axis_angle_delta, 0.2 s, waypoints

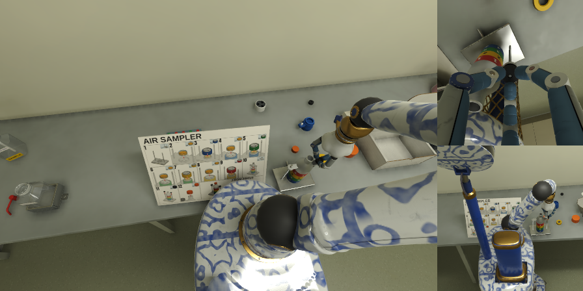R 270 -245 163, 0 0 -100, -79 -62 0, 16, tips 0 -16 146, 14 7 146, -14 8 146. Base. Head -6 60. Camera 5 145 782, 50 -5 -87, -10 -99 0

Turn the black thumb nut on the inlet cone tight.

position: 0.0 0.0 -0.4; rotation: 0.00 0.00 -1.00 29.4; thumb: 0.0 0.0 0.1; index: 0.0 0.1 0.1; middle: 0.0 0.0 0.1
base: 0.0 0.0 0.0
